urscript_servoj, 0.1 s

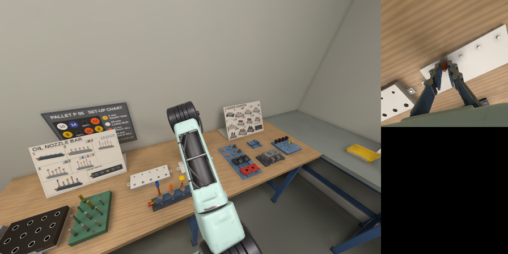R joints 0 56 -18 81 21 47 -11, 604 -118 40, 0 0 -100, -24 -97 0, 16. Torso joints 404. Base. Camera 3 102 740, 77 -31 -55, -37 -93 0
servoj([-0.0012, 0.9723, -0.3217, 1.4066, 0.3663, 0.8171, -0.1975])
rq_move(225)
set_torso([0.404])
set_base([0.000, 0.000, 0.0000])

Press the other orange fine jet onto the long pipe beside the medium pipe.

servoj([-0.0099, 0.9184, -0.3318, 1.4320, 0.3530, 0.8454, -0.1924])
rq_move(255)
